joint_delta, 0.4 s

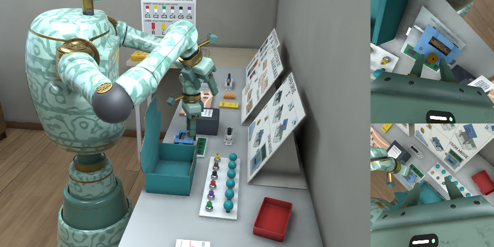R joints 86 66 -59 126 -117 95 -14, 442 -219 320, 37 37 -85, 71 -71 0, 60. L joints 76 11 -90 95 -143 107 -117, 406 -13 73, 0 0 -100, -22 97 0, 38. Torso joints 365. Base. Camera 352 -1306 721, 2 90 -43, 100 -2 0

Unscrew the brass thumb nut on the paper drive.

R500500500500501500500500 L489498491491494483508500 B500500500
